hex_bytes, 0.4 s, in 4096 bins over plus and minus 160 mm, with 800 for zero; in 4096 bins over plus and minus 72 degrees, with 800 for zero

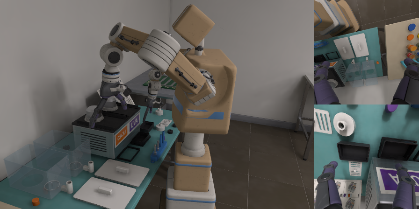R -49 738 1631, -19 98 6, -27 1 -96, 126, tips 0 -80 143, 0 79 144. L -164 397 853, -7 100 4, -49 0 -87, 126, tips 0 94 133, 0 -94 134. Base. Camera 868, 1 37 93, 100 -3 0

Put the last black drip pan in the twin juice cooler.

79858EA4E81880486A0008008008008008008007FC7FB7FF7FD802800000800800800800800800800800800
